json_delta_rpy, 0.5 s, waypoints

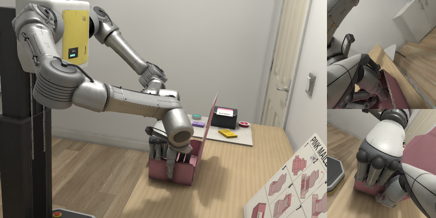R 598 -255 28, -11 0 -99, 18 98 -2, 5, tips 15 31 133, 24 50 134, 7 54 134, -11 58 131. L 547 -258 51, 15 -18 -97, 2 98 -18, 1, tips 14 -21 134, 18 -38 78, 3 -38 78, -11 -35 72. Base. Camera 753 -1254 559, -19 94 -30, 97 23 9

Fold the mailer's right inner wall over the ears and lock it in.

{"right": {"position": {"x": 0.9, "y": -0.3, "z": 0.0}, "rotation": {"roll": 0.4, "pitch": 0.1, "yaw": 0.6}, "grip": 0.04, "thumb": {"thumb_x": -0.1, "thumb_y": -0.9, "thumb_z": 0.5}, "index": {"index_x": 0.6, "index_y": 0.4, "index_z": 0.1}, "middle": {"middle_x": 0.0, "middle_y": 0.5, "middle_z": -0.3}, "ring": {"ring_x": 0.0, "ring_y": 0.7, "ring_z": 0.1}}, "left": {"position": {"x": -0.2, "y": 3.2, "z": -21.2}, "rotation": {"roll": 1.1, "pitch": 0.1, "yaw": 0.0}, "grip": 0.00, "thumb": {"thumb_x": -0.1, "thumb_y": -0.3, "thumb_z": 0.0}, "index": {"index_x": 5.2, "index_y": 1.2, "index_z": 2.7}, "middle": {"middle_x": 4.5, "middle_y": 0.4, "middle_z": 3.1}, "ring": {"ring_x": -0.4, "ring_y": -0.3, "ring_z": 0.4}}, "base": {"forward": -0.1, "left": 0.1, "turn_left": 0.0}}
